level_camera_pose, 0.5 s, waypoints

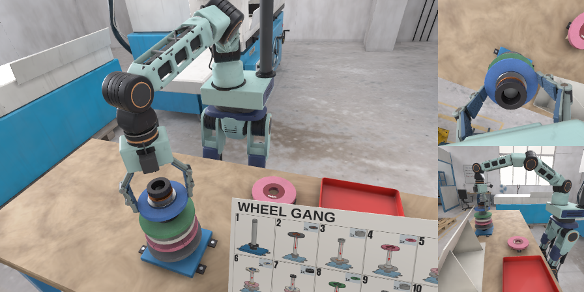R -180 460 430, 0 100 0, 96 0 30, 118. Base. Camera 662, -6 59 81, 100 9 0
R455615358500600500596500530118 B500500500

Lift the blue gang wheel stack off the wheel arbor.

R454599358500600500600500509109
